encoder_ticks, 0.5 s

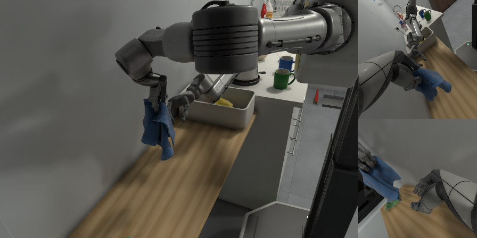R joints 42 28 -78 89 -4 -3 128, 541 153 211, -31 86 -40, 94 34 0, 26, tips 15 30 134, 25 72 136, 7 72 135, -11 73 131. L joints 75 88 -81 118 122 -49 -60, 534 324 360, 10 4 -99, 0 100 4, 0, tips 18 -48 131, 26 -64 135, 6 -64 135, -11 -59 132. Torso joints 928. Camera 139 1014 818, 35 -77 -54, -92 -38 -6
2525,2365,1160,3066,2002,2011,3501,26,15,30,134,25,72,136,7,72,135,-11,73,131,2904,3053,1121,3396,3438,1496,1364,0,18,-48,131,26,-64,135,6,-64,135,-11,-59,132,928

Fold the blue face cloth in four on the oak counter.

2525,2365,1160,3066,2002,2011,3502,26,15,30,134,25,71,135,7,73,135,-11,73,131,2903,3053,1121,3396,3438,1496,1364,0,20,-71,119,22,-44,127,6,-56,131,-11,-59,132,928
